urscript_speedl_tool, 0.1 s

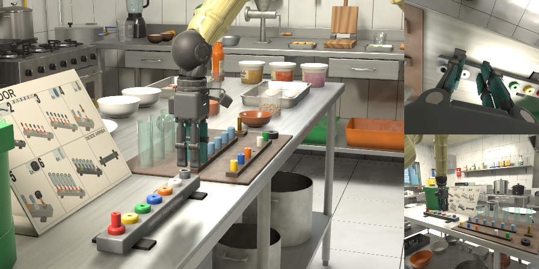R -23 400 1413, 0 100 0, -33 0 -94, 34. Base. Camera 1388, 0 24 97, 100 1 0

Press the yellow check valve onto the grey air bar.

speedl(in_tool([0.037, -0.248, 0.002, 0.00, 0.00, 0.00]), a=5)
rq_move(176)
set_base([0.000, 0.000, 0.00])
